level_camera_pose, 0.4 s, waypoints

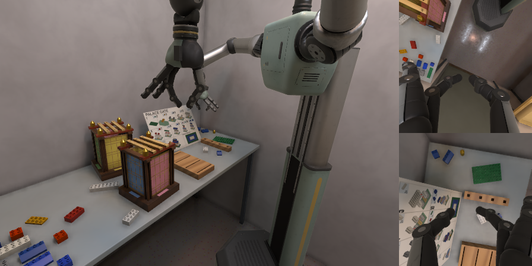R 39 333 1418, 15 94 29, 90 -1 -43, 40, tips 0 -30 145, 23 102 129, 0 28 147, -23 101 131. L -35 108 529, 0 100 0, 96 0 -29, 12, tips 0 15 145, 23 -95 136, 0 -14 147, -23 -103 129. Base. Camera 604, 1 34 94, 100 -4 0
R510583605515594529590499457040t500500500i500500500m500500500r500500500 L491527382500600500596500471012t500500500i500500500m500500500r500500500 B500500500

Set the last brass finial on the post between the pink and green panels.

R522606631523589540587499451041m500501500r500501498 Li500496497
